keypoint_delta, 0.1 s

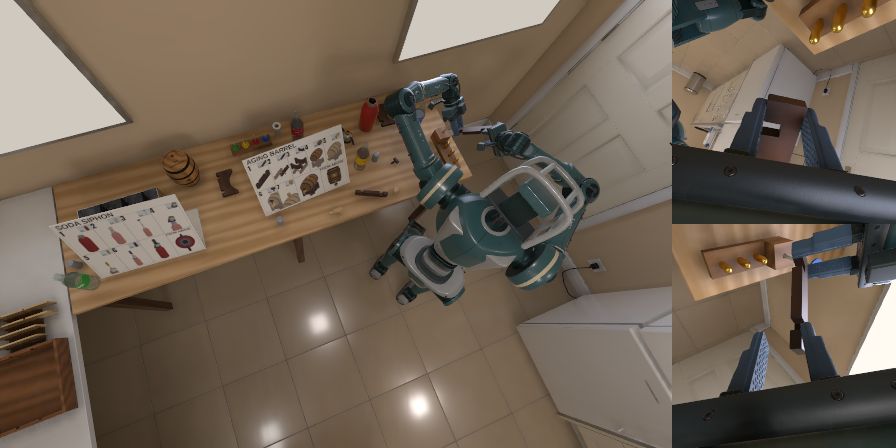R 661 1040 685, 3 79 62, -48 -53 70, 34. L 600 1137 777, 47 72 -52, 60 17 78, 35. Base. Camera 1380, 7 95 29, 100 -7 0

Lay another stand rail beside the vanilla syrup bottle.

R503513502489491518489484512 L500500500479494474521505528 B500500500
